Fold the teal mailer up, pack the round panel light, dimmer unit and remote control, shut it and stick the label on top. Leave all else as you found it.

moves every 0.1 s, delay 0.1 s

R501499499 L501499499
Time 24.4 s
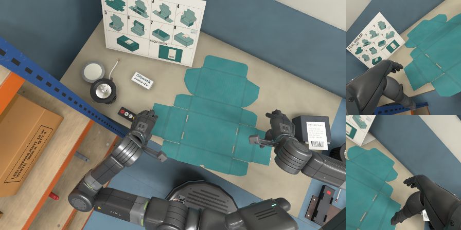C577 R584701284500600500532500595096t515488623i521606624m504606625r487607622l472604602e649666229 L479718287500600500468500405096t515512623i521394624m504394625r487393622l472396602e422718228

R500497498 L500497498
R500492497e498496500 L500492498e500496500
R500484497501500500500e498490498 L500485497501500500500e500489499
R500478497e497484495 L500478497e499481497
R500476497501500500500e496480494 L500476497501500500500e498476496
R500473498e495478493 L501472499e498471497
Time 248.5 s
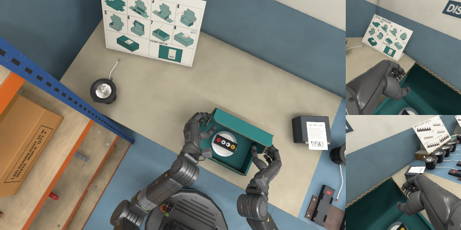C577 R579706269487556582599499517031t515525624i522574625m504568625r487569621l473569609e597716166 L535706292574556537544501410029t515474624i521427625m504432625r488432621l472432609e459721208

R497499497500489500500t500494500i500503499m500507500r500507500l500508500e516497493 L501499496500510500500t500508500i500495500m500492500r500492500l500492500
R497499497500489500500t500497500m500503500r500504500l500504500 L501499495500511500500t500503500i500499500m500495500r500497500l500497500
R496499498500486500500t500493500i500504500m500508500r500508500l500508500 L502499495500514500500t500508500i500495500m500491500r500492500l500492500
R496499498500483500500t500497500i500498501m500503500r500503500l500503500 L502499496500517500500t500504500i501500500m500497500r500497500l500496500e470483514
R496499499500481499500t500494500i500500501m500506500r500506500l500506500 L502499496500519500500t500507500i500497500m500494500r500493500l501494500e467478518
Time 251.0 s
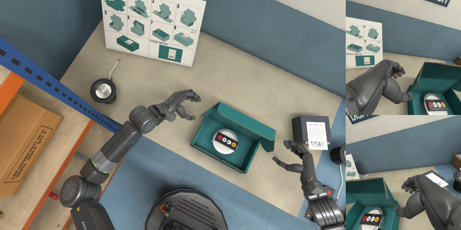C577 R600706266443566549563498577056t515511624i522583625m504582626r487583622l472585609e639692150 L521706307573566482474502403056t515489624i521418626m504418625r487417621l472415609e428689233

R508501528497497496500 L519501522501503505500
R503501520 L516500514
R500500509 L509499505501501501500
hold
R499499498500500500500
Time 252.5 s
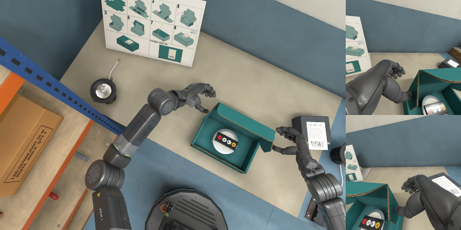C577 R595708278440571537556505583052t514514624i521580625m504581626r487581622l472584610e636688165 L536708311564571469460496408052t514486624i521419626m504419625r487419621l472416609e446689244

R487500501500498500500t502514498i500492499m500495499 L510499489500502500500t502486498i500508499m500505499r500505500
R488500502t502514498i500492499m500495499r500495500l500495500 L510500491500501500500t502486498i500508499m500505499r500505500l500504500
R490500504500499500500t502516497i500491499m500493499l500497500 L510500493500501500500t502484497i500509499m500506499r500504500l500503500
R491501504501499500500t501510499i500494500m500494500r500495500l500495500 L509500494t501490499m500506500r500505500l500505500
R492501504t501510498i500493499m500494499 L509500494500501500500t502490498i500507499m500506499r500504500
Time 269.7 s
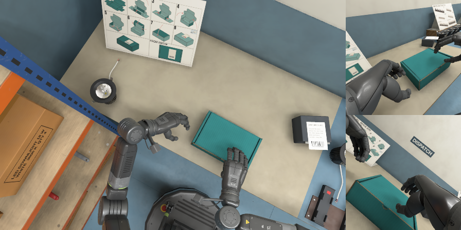C577 R554718261516581556522441578040t515521624i521575625m504576625r487576622l472577609e616687188 L509719285545586475430516431041t516479624i521424625m504421625r488421621l473419609e448714216

R528487489503500499500t500501500i500497500m500496500r500497500l500497500e524489486 L504489512505509500500t500495500i500503500m500501500r500505500l500506500
R528487489503500499500t500504500i500497500m500498500e524490484 L504489512506509500500t500499500i500501500m500502500r500502500l500502500
R527487489t499496501r500498500l500498500e523490483 L504490512505509500500t500496500i500504500m500505500r500505500l500505500
R525487489502500500500r500498500l500498500e521490483 L503489511505508500500i500504500m500505500
R522488491503501500500t500505499i500496499m500498500e518490485 L503490510504507499500i500504500m500505500l500503500
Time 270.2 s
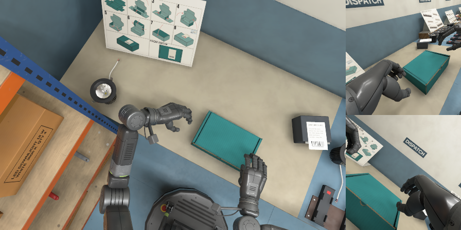C577 R568711255517578560521438575032t515525624i521571625m504574625r487572622l472574609e629682180 L510714292541588475420522445037t515478624i521427625m504425625r488427621l473425609e450709226

R514493494t500499500i500499500m500498500e511494491 L502494505t500492499i500503500m500502500
R506497497t500503500i500499500m500499500e504498496 L501496501501502500500t501485497i500506499m500503499
Rt500497501i500501501m500498501 L500498499t500498500i500501500m500501500
Rm500498500 Lt500505501i500499500
hold
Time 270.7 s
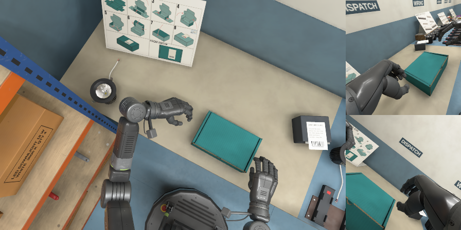C577 R574708253517577562521436574030t515526624i521570625m504572625r487571622l472573609e634679176 L511711295539589476416524451019t516466623i521434625m504431625r488430621l473428609e451706230

Rt500498500i500502500
Rt500491502i499511502m500492496r500495498l501499500
Rt500479501i497523501m501481479r501481486l503486496
Rt500470499i495528499m501474460r502470466l507469480
Rt500472497i495525496m501482458r502477455l506468461
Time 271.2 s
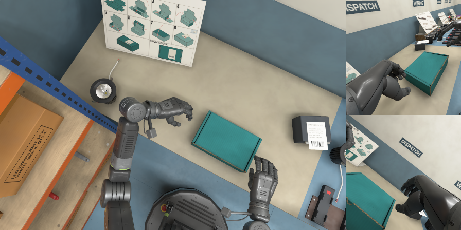C577 R574708253517577562521436574040t515516626i520581627m505561619r488564618l473569608e634680176 L511711295539589476416524451029t515475625i521431625m504431625r488430621l473428609e451706230

Ri498515497m500493471r502488463l504482460
Ri498507498m501499488r501498478
Rm501500495l500500490
Ri499500500r500500495l500500498
R506499498t500502501i500498501l500500495
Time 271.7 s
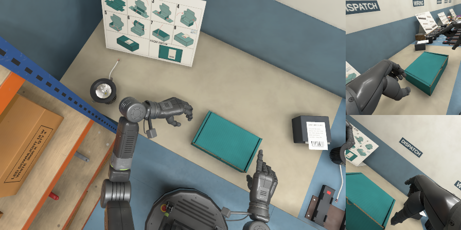C577 R574708253517577562521436574072t515488623i516606624m506544576r490540570l479539565e634680176 L511711295539589476416524451029t515475625i521431625m504431625r488430621l473428609e451706230

R514500496502499500500t500509503i500491503m500500498r500500497
R522501495503499500500t500504501i500496501m499500500r500500499
R526502494503499501500t500513503i500488503m500500499r500500499
R527501495504499501500t500500499i500500499m500500501r500500501e517493477
R527501495504499501500t500504501i500495501e516492477
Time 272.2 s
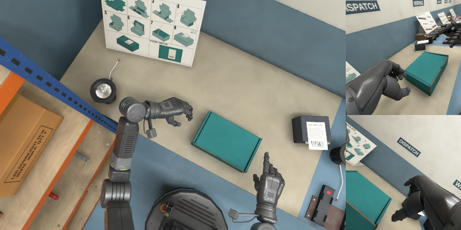C577 R580709252517575564521434572063t515494625i515599626m506544574r490540565l479539559e639678169 L511711295539589476416524451029t515475625i521431625m504431625r488430621l473428609e451706230

R526502495504499501500t500512501i500487501m500500498r500501498l500500498e515492477
R526501495503500501500t500501499i500499499m500500501r500501500l501500500e513493477
R527502495504500501500i500501499m500500501l500500501e512493477
R527502494504500501500t500495498i500506498m500500501r500500502
R526502494504499500500t500501499i500498499
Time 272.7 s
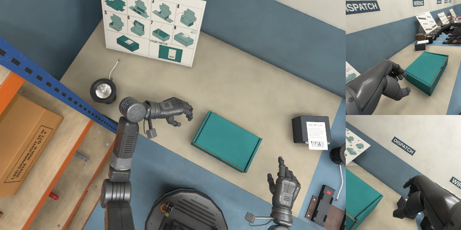C577 R594710250515571569521430568052t515501625i515592626m506544574r490541565l479539559e646674157 L511711295539589476416524451029t515475625i521431625m504431625r488430621l473428609e451707230

R526501495503499500500t500506501i500494501r500499500l500500499
R527501496503499501500t501519500i501482500m500500497r500500497l501500498
R527502495504500501500t500504500i500497500m500500501r499500500l501500500
R526502495504500501500t500501499i500499499m500500501r500500501
R526502495504499501500t499496500l500500501e505493482
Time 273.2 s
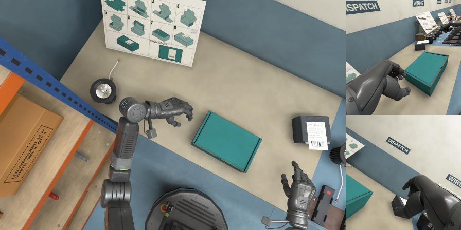C577 R607711248513567573521426564035t516512625i516580626m506544573r490540565l479539559e650672146 L511711295539589476416524451029t515475625i521431625m504431625r488430621l473428609e451707230

R526501495504499501500t500501500i500497500e505491484
R527501495504499500500t500511500i501487500m500500498r500500498l500500499
R525502495503499500500t500504500i500495500m500500499r500500499l501500500
R526502496503500501500t500503500m500499500l501500500
R526502495503500501500i500499500m500500501r500500501l500500501
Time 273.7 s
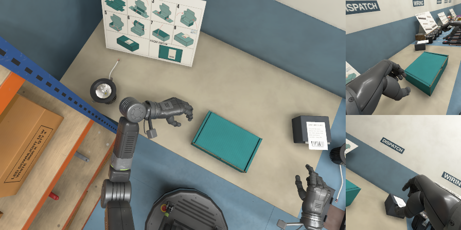C577 R620712246511562577521422559031t515514625i516576625m506544573r490540565l479539559e653669137 L511711295539589476416524451029t515475625i521431625m504431625r488430621l473428609e451707230

R526501495504499501500t500507499i500490499m500500499r500500499l500500499
R526501495504499500500t500501500i500498500m500501500r500500501l499500500
R527502496504500500500t500505500i500499500
R525503497503500501500t500504500i500499500m500500501r500500501l500500501
R526504499503499501500e501497498
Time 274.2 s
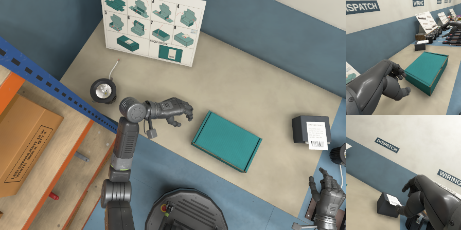C577 R633713244510558581521419555028t515517624i515574625m506544574r490540566l478539559e653667131 L511711295539589476416524451029t515475625i521431625m504431625r488430621l473428609e451707230

R523508507503499501500t500505500i500496500
R519514519503500500500t500504500i500497500
R513518528502500500500t501514497i501487497m500500498r500500498l500500498
R508518530t500501500i499500500m500500501r499500500l501500500
R503513522t500510498i500491498m500500499r500500498l500500499
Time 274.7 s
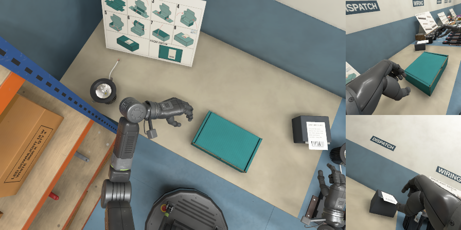C577 R643718249509554584522417551019t516523624i516570625m506544574r490540566l479539560e652670136 L511711295539589476416524451029t515475625i521431625m504431625r488430621l473428609e451707230

R500506511t499495502i499505502m500500501r500500501l500500501
Rt499496501
hold
hold
R501504506t500499500
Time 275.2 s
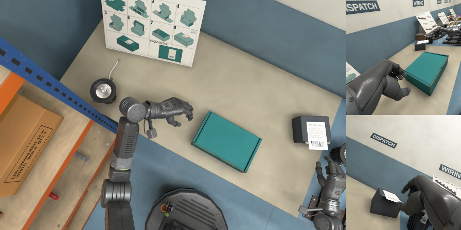C577 R645722257509554584522417551016t515525625i515568626m506544574r490540566l478539560e651674141 L511711295539589476416524451029t515475625i521431625m504431625r488430621l473428609e451707230

R502509514t501501500
R503513519
R503512519t500502500i500498500e492508522
R502509516
R501505513t500502500i500497500
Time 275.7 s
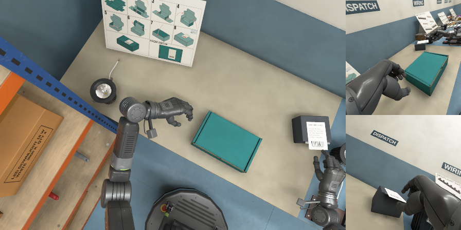C577 R646727263509554584522417551016t515525625i515568626m506544574r490540566l478539560e648677148 L511711295539589476416524451029t515475625i521431625m504431625r488430621l473428609e451707230

R501505510t500505499i500495499r500500499l501500499
R501504509t500502500i500498500r499500500l501500500
R501503508r499500500 L500499499
R500501506r500500501
R500500503
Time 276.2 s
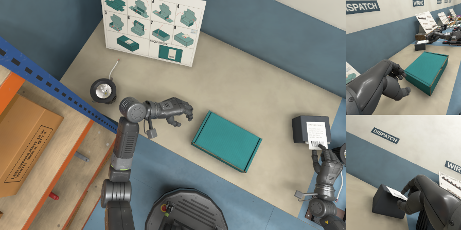C577 R647730269509554584522417551011t515529624i515565626m506544574r490540566l479539559e645679154 L511711295539589476416524451029t515475625i521431625m504431625r488430621l473428609e451707230

hold
R500499499
Rt500503500i500496500
Rt500506500i500494500
Ri500494500
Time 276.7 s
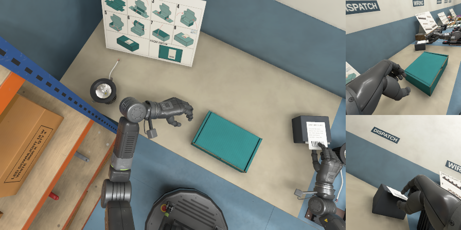C577 R647730270509554584522417551011t515529625i515565626m506544574r490540567l479539560e645680155 L511711295539589476416524451029t515475625i521431625m504431625r488430621l473428609e451707230

Rt500505500i501494500
Rt500505500i501494500
Rt500505500i501494500
Rt500505500i501493500
Rt500505500i500498500
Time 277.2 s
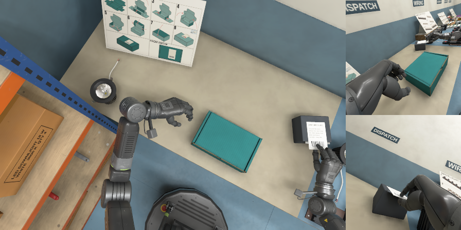C577 R647730270509554584522417551000t515537625i516555626m506544574r490540567l479539560e645680155 L511711295539589476416524451029t515475625i521431625m504431625r488430621l473428609e451707230

Rt500506499i500499499
Rt502517494i503482493m500500499r500500498l500500499
Rt504531484i507467482m500500497r500500497l500500497
Rt506541475i509458472
Rm500500497r500500497
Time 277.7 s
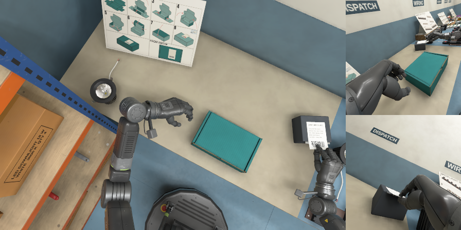C577 R647730270509553584522416550000t516540624i519552626m506544573r490540565l479539559e645680155 L511711295539589476416524451029t515475625i521431625m504431625r488430621l473428609e451707230

Rt506536478i509459472m500500497r500500497l501501497
Rm500500497
Rm500500497r500500497
Rt506535479m500500497r500500497l500500498
hold
